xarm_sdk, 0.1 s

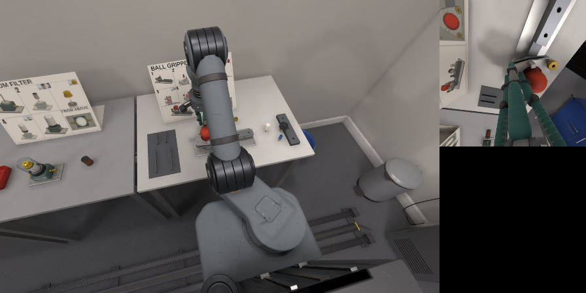R 583 93 110, 0 0 -100, -47 -88 0, 23. Camera 6 153 843, 51 -12 -85, -23 -97 0
arm.set_servo_cartesian([582.6, 93.1, 110.4, -179.9, 0.0, -28.0])
arm.set_gripper_position(155)

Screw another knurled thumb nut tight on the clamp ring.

arm.set_servo_cartesian([582.7, 93.2, 110.6, -179.9, 0.0, -56.0])
arm.set_gripper_position(91)
